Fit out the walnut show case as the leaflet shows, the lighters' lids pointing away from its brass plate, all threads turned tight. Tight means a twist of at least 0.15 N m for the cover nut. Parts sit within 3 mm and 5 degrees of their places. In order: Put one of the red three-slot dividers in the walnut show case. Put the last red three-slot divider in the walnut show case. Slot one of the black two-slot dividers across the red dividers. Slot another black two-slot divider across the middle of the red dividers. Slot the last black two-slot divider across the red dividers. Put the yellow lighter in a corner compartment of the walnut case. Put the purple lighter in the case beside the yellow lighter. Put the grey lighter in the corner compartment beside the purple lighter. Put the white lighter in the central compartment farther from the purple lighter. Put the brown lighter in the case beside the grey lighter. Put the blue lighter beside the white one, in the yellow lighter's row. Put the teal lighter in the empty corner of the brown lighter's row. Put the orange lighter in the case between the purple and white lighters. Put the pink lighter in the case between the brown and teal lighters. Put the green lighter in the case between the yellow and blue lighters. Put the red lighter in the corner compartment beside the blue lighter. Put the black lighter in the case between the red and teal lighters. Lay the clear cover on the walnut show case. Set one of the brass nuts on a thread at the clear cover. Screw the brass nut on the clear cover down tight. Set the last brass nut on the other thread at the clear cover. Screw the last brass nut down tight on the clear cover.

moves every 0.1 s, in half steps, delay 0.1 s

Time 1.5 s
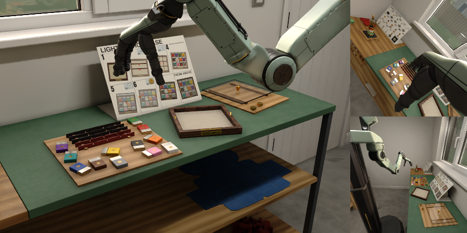C523 R478576493500600500418500557115t519487648i527625649m505626650r484626645e566575502

hold
B499500502
B498500506
B496500511
B493500517
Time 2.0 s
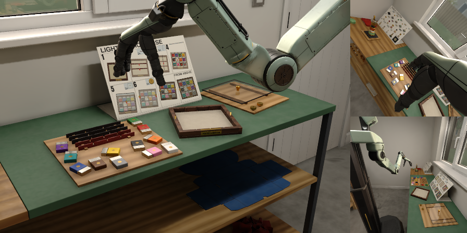C523 R479576490500600500417500555115t519487648i527625649m505626650r484626645e567575501

B490500523
R502498496 B488500529
B486500534
B484499539
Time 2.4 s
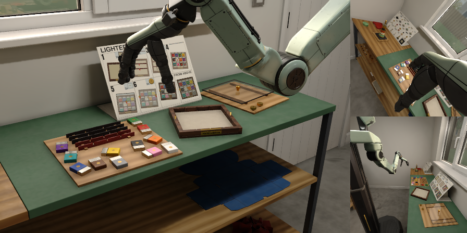C523 R486576472500600500412500548115t519487648i527625649m505626650r484626645e573574490

B483499544
B481499548
R502500499 B479499551
B477499555
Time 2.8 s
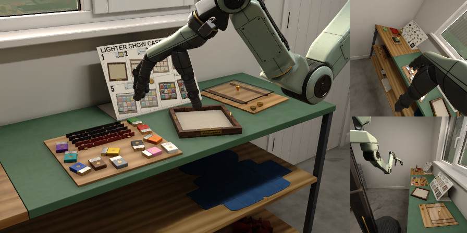C523 R504576440500600500406500533115t519487648i527625649m505626650r484626645e585575475

B476499558
B475498562
B474498565
B473498565
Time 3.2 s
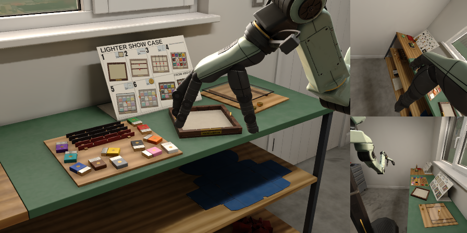C523 R528576411500600500401500516115t519487648i527625649m505626650r484626645e605575457

R502498500 B472498565
B472498568
B472498569
B472498568
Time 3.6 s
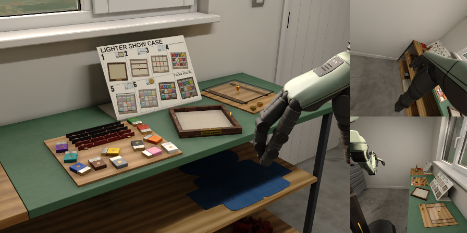C523 R564576381500600500400500496115t519487648i527625649m505626650r484626645e629574442

B471498568
B472498567
B473498566
B474498564
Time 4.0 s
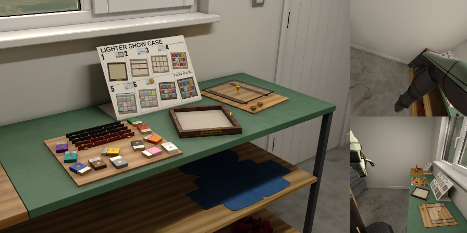C523 R611576357500600500404500473115t519487648i527625649m505626650r484626645e657574432

B474498562
B475498559
B477498556
R499500502 B479499552
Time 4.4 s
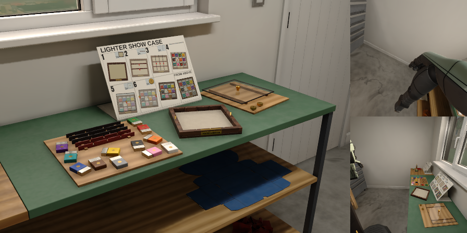C523 R646576347500600500410500457115t519487648i527625649m505626650r484626645e682574429

B480499548
B481499546
B483499542
R499498502 B486499536
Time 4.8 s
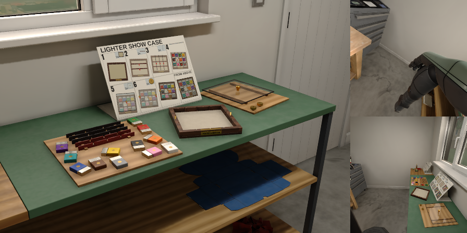C523 R677576344500600500416500445115t519487648i527625649m505626650r484626645e702575429

B488499531
B490499526
B492499520
R497500500 B494499515
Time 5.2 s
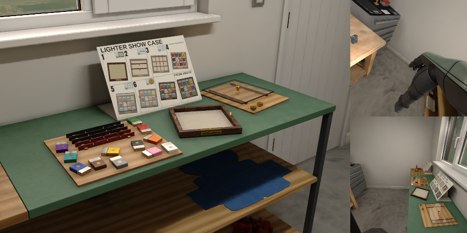C523 R694576344500600500421500439115t519487648i527625649m505626650r484626645e712575431

B496499510
B499499504
B504499498
B511499492
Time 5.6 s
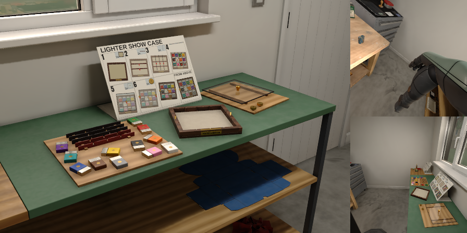C523 R697576344500600500422500438115t519487648i527625649m505626650r484626645e713575431

R496502499 B518499488
B524499484
B530499480
R496500499 B536499476
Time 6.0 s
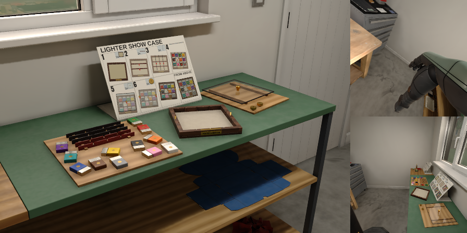C523 R677576340500600500418500443115t519487648i527625649m505626650r484626645e699575426

B542499470
B547499465
B551498461
B554498456
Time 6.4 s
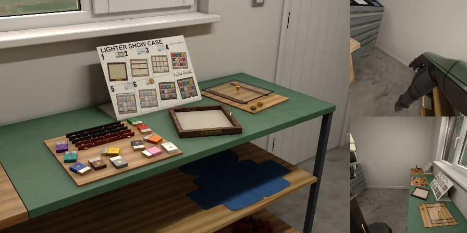C523 R640576335500600500412500453115t519487648i527625649m505626650r484626645e672575418

B558498454
B561498452
R497500501 B562497449
B563497448
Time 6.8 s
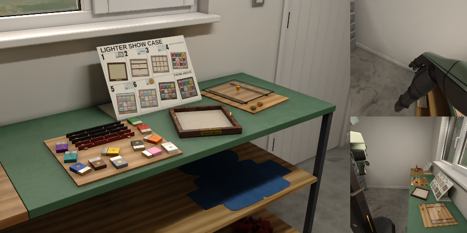C523 R590576335500600500406500467115t519487648i527625649m505626650r484626645e635575412

B563497449
B563497449
B561497449
B559497451
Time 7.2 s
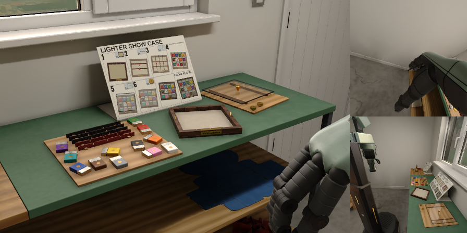C523 R539576344500600500401500483115t519487648i527625649m505626650r484626645e595575413

B557498453
B554498457
B549498459
B545498463
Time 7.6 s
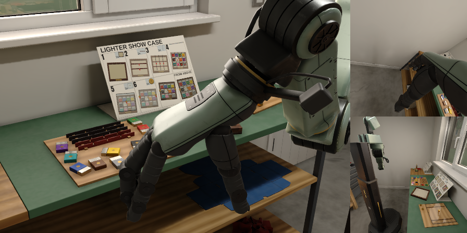C523 R496576358500600500400500497115t519487648i527625649m505626650r484626645e562575418

B540499468
B534499473
B528499477
R504498500 B521500482
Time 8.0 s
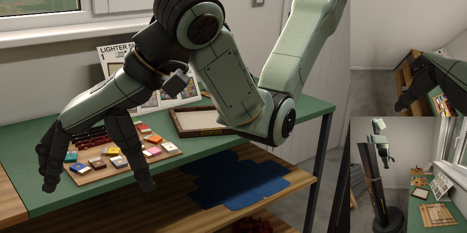C523 R469576371500600500400500506115t519487648i527625649m505626650r484626645e541575424

R506498497 B515500489
B508500493
hold
hold
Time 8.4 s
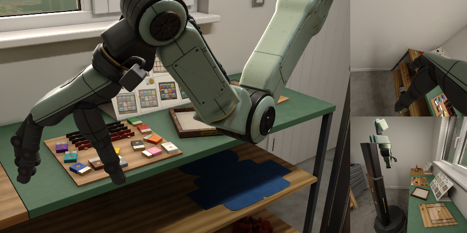C523 R463576373500600500400500508115t519487648i527625649m505626650r484626645e535575426

hold
hold
hold
hold
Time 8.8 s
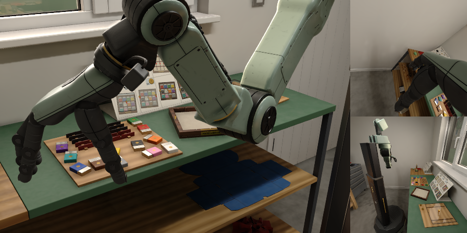C523 R463576374500600500400500508115t519487648i527625649m505626650r484626645e535575426

hold
hold
hold
Ri501500500r500492501
Ri502500500m501500500r500462497
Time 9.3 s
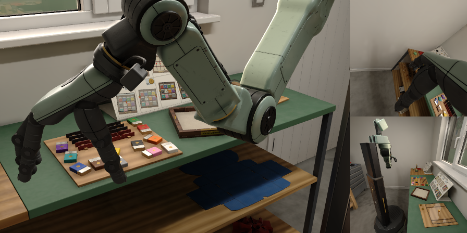C523 R463576374500600500400500508115t519487648i527625649m505626650r484625646e535575426

Ri503500500m502500500r502428468
Rm503500500r502435444
Rr504464440
Rr502492464
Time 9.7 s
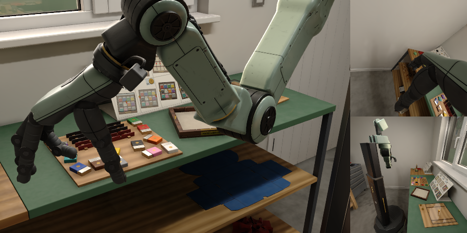C523 R463576374500600500400500508115t519487647i530625649m508626650r486551604e535575426

hold
Rr500499496
R499504512t500503501i500494501m500497500
R496510539t500506501i500491501m500493500r500500499
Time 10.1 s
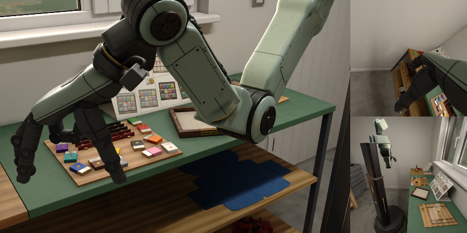C523 R463576375500600500400500508115t519487648i530624650m508625650r487548580e535575426

R493516565t500509501i500489500m500490500
R489520582500498502500t500511501i500490500m500489500
R490524588t500511500i500490500m500489500
R492524587t500511500i500490500m500489500
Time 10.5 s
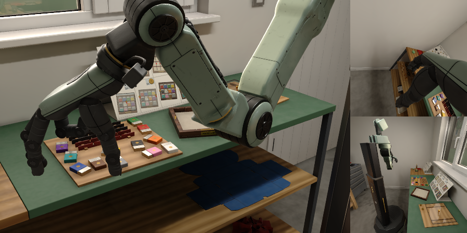C523 R462580389499600500400499507095t520498649i530611650m508614650r487548580e536583437

R492524586t500510500i500489500m500489500
R490524586t500510500i500489500m500489500
R490524588500502502500t500510500i500489500m500489500
R492526587500504502500t500509500i500489500m500489500
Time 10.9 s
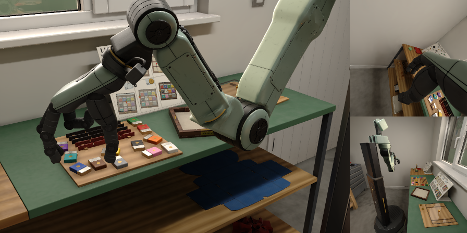C523 R460585408499600500400499507069t520511649i530597650m508600650r487548580e538591449

R492526586t500509500i500489500m500489500
R490526584502504500500t500509500i500489500m500489500
R490528586502506500500t500509500i500489500m500489500
R492528586500508502500t500510500i500489500m500489500
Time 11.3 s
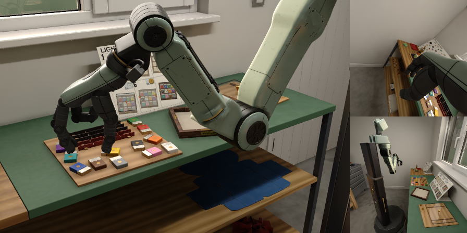C523 R457592429498600500401498511041t520523649i530582650m508585650r487548580e541596460

R492528587500508502500t500511500i500489500m500489500
R492528586502508502500t500511500i500494500m500489500
R490528586502510502500t500512500i500495500m500495500
R490528584500512500500t500503499i500497499m500498499
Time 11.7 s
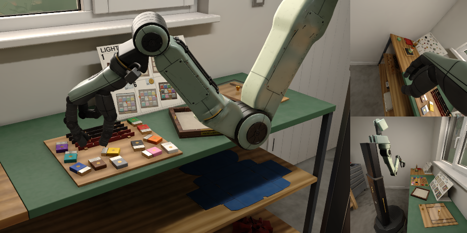C523 R456597446497600500401497516019t520534649i530572650m508573650r487548580e546601470

R492530584500512500500t501514496i499491498m500493497r500500498
R492530586502512502500t500502500i501500500m500498500r499500500
R492530586502512502500t500506499i500498500m500498500r500500499
R492532586502514502500t501514496i499495498m499495498r500501498
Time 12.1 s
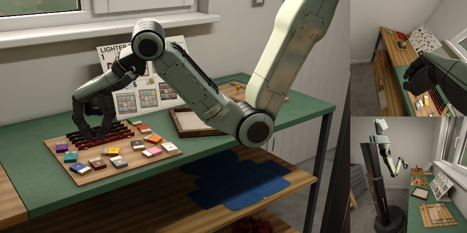C523 R453604465496600501403496525006t520544648i530568649m508569649r486548579e550603478

R492532584502516502500t499499501i500502501m500502501r500500501
R492532584500516502500t499495502i501504501
R490530584500516502500
R492532584502518502500
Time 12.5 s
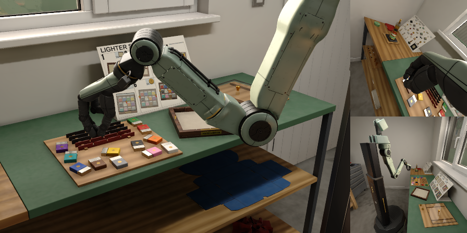C523 R451611483496600501407496536007t519544648i531570650m508570650r486548580e554605483

R492532584502518502500
R491532582502520502500
R491534582502520502500
R491534582502520502500
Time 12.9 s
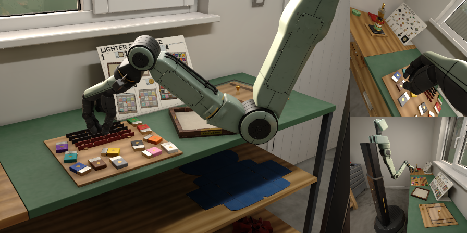C523 R450618502496600502413495548010t519542649i531571650m508571650r486548580e555605487

R492534584502522502500
R489534582502524502500
R489534582502524502500
R489534582502524502500
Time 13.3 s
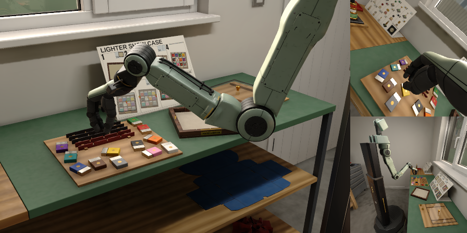C523 R447626520495600503422494562010t519542649i531571650m508571650r486548580e554605491

R491534582502524502500
R491536582502526502500
R491536580504526502500
R491538576504524502500
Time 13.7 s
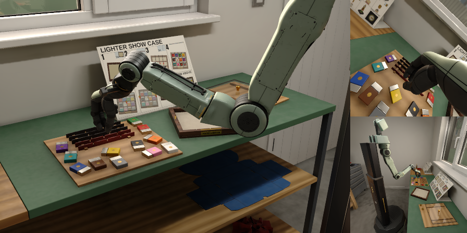C523 R446634539496600504435494576010t519542649i531571650m508571650r486548580e550603495

R493538559502520502500
R494536533
R497528512502504500500
R500514502
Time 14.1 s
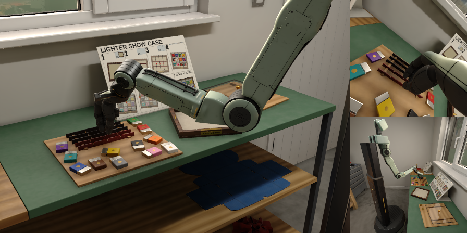C523 R444642549496600506444493583010t519542649i531571650m508571650r486548580e548602497

R500502498
hold
hold
R498514500500500502500
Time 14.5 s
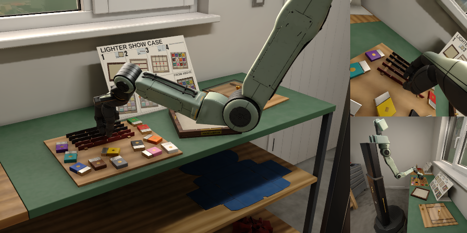C523 R444643550496600506445493583010t519542649i531571650m508571650r486548580e548602497

R498528500
R500528500
R500520500
R500514500
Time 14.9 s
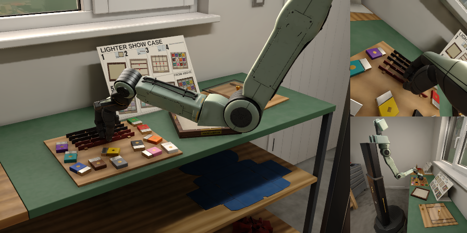C523 R444648550495600506445492583010t519542649i531571650m508571650r486548580e549602497

R500508500
R500504500
hold
hold
